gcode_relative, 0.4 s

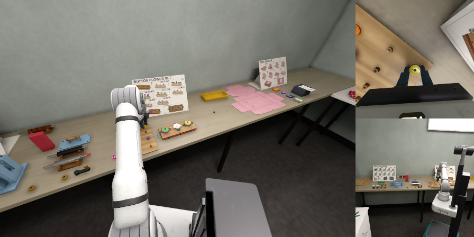R 273 -630 22, 0 1 -100, -27 -96 -1, 29. Base. Head -82 39. Camera -65 65 684, 10 -77 -63, -99 -13 0

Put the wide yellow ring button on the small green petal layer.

G91 G1 X-0.3 Y0.0 Z7.3 A0.0 B0.0 C0.5 S24.4
